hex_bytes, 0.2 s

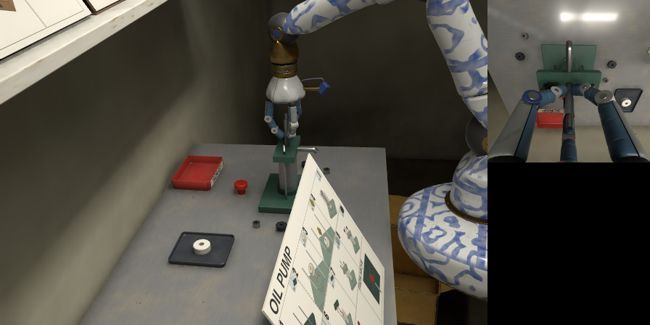R 65 537 1157, 0 100 0, -67 0 -75, 10, tips 0 -12 147, 11 7 147, -12 7 147. Base. Camera 721, -4 47 88, 100 8 0

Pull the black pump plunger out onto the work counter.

800800800800800800FFF8008AA7A071B77976E8E876F76E800800800
